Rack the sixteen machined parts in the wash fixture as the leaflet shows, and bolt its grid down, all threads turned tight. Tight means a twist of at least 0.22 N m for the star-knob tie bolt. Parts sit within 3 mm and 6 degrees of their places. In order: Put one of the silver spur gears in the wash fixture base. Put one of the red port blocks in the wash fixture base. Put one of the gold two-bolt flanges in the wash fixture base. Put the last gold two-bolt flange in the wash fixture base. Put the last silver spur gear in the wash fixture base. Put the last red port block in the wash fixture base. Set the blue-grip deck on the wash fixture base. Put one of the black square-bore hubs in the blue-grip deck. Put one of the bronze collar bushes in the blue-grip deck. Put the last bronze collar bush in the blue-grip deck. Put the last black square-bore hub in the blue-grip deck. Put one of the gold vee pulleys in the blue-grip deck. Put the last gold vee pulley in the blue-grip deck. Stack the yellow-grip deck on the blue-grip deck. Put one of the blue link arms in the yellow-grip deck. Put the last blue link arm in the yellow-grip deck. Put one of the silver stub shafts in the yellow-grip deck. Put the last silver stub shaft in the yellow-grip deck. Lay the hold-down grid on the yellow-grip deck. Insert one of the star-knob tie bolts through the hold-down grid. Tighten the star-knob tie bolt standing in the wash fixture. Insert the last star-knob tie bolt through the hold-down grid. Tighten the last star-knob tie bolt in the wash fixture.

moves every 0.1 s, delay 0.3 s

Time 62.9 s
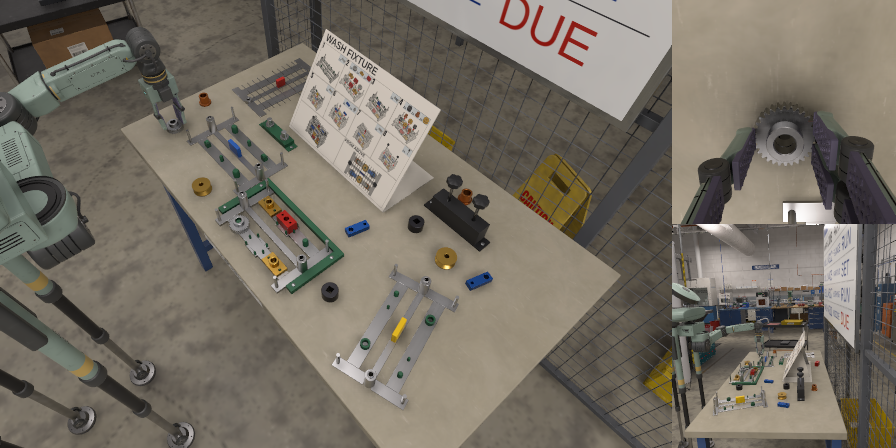C555 R377735512500600500577500564041e307686457

hold
hold
hold
R501491499
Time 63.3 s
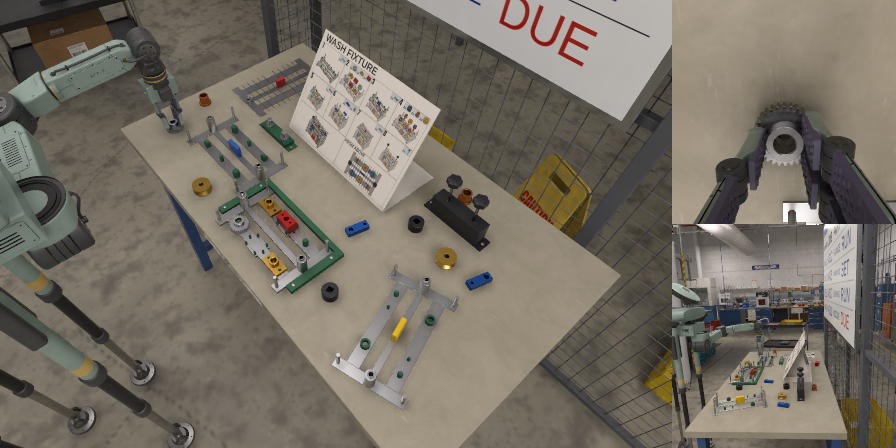C555 R377735512500600500577500564026e307686457

R503476498e502486499
R509465491e506478500
R520464479e508480501
R531472468e511484503
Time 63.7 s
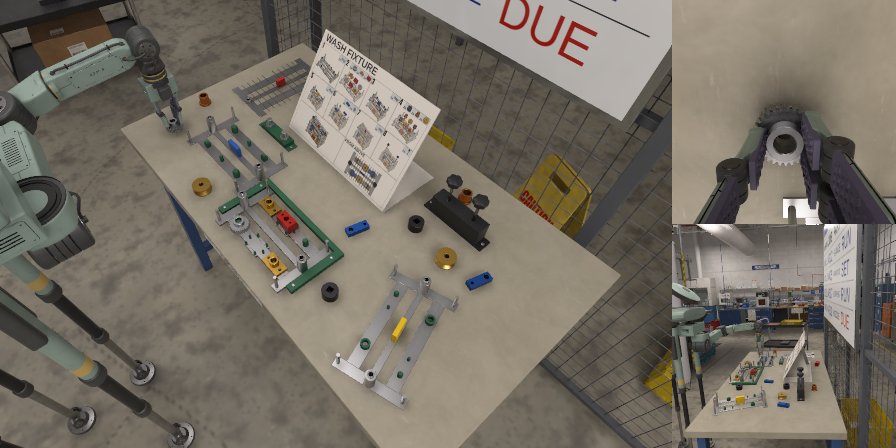C555 R378732512500600500577500564026e307685457

R539484460e514487505
R543492455e517490507
R543496455e520492509
R544498454e524492510
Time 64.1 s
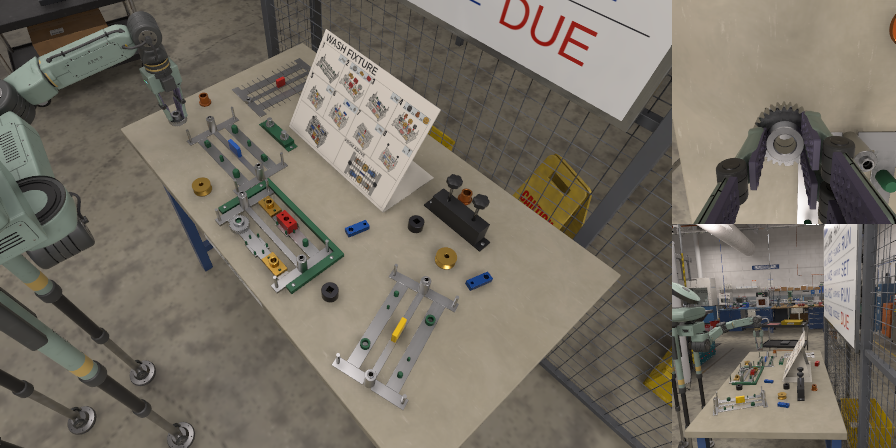C555 R388719501500600501577500564026e310677457

R545498455e529491511
R544497455e533491511
R544497454e536489510
R544497455e539488508
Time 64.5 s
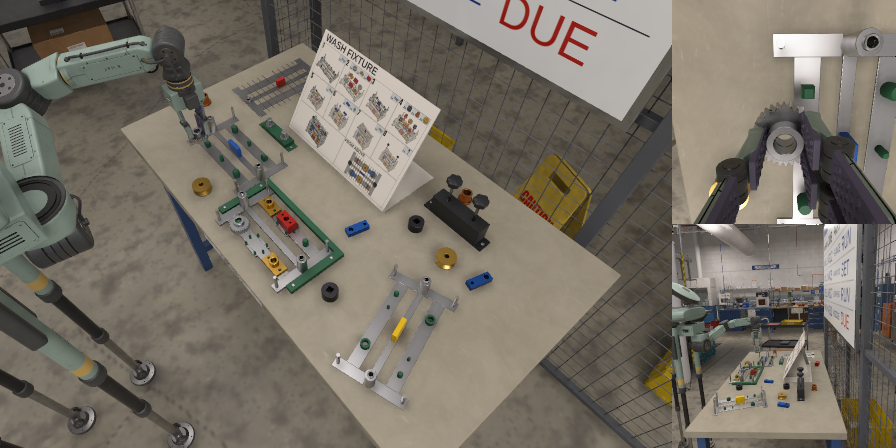C555 R407718481499600501577500564026e319673461

R545497454e544488507
R544497455e546489505
R544497454e549489502
R543497456e551495501
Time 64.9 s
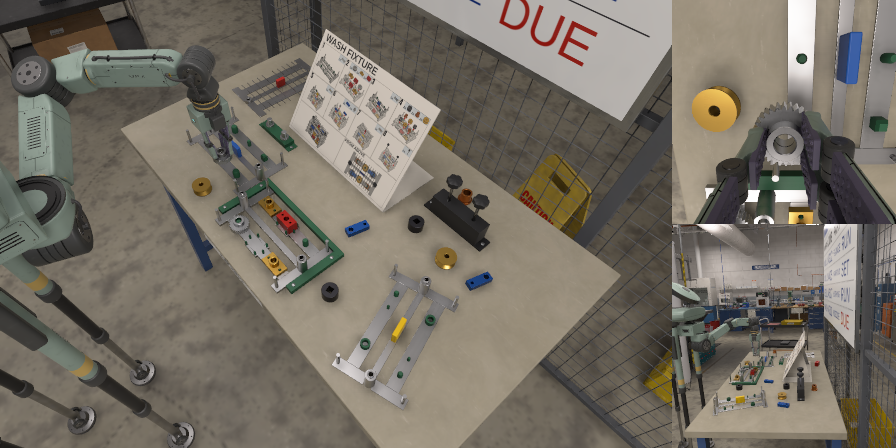C555 R427717461499600501577500564026e335668465

R544497456e556506501
R544497456e556505497
R544497455e556498490
R543497455e553493484
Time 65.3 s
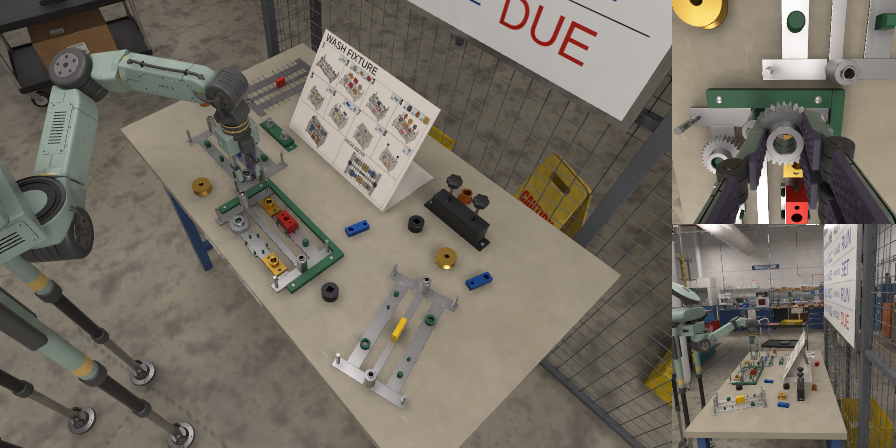C555 R446715441499600500577500564026e357663467

R543498455e552494480
R541503457e550498478
R539513460e546504479
R530522471e534509485
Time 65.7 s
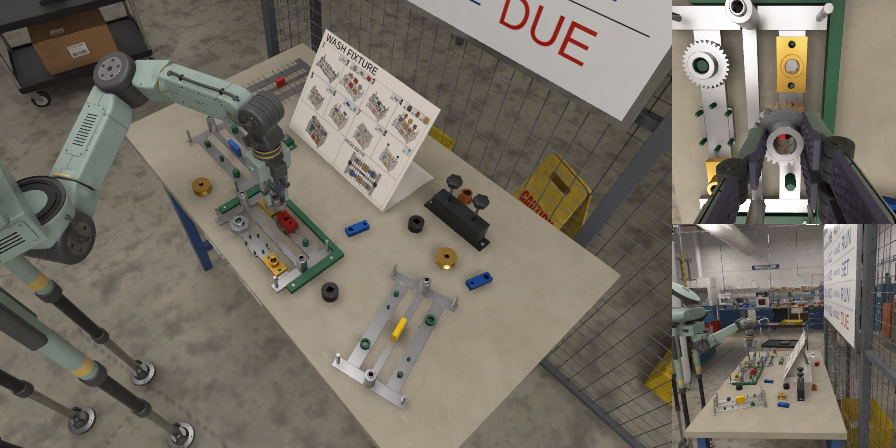C555 R465715421499600500577501564026e383663462

R516526485e518511494
R505521495e506510500
R501510500e500505502
hold
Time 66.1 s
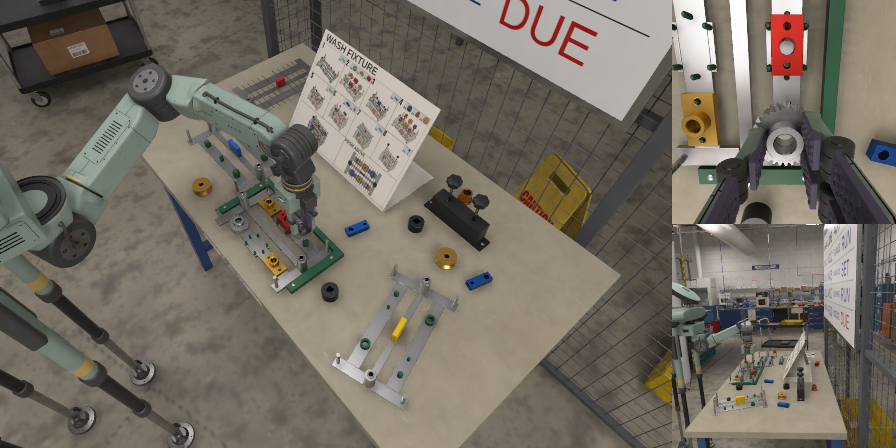C555 R480722406499600500577500564026e403664453

hold
hold
R499501500
R499503500
